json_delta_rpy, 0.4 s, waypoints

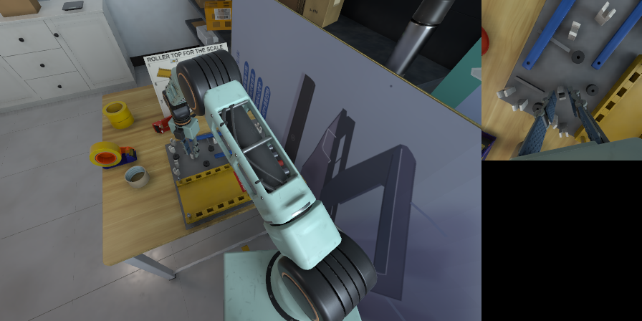R 560 315 51, 0 1 -100, -40 -92 -1, 29. Camera -6 131 734, 59 -3 -80, -6 -100 0

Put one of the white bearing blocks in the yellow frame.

{"arm": {"position": {"x": 0.0, "y": 0.0, "z": -8.0}, "rotation": {"roll": 0.1, "pitch": -0.2, "yaw": 0.0}, "grip": 0.05}}
